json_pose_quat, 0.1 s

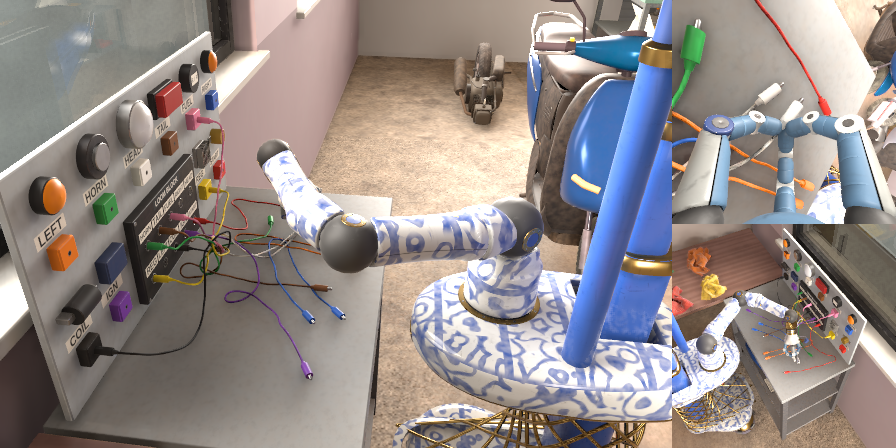R 477 -220 36, -20 -50 -84, -96 -6 27, 3, tips 0 -11 132, 9 6 129, -4 5 133. Base. Camera 264 972 742, 11 -85 -51, -99 -13 1
{"arm": {"position": [0.477, -0.220, 0.036], "rotation": [0.264, 0.721, -0.634, 0.091], "gripper": 0.003, "thumb": [0.000, -0.011, 0.132], "index": [0.009, 0.006, 0.129], "middle": [-0.004, 0.005, 0.133]}, "base": [0.000, 0.000, 0.000]}

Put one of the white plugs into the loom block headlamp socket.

{"arm": {"position": [0.478, -0.219, 0.035], "gripper": 0.000, "thumb": [0.000, -0.004, 0.128], "index": [0.005, 0.003, 0.127], "middle": [0.006, -0.003, 0.124]}}
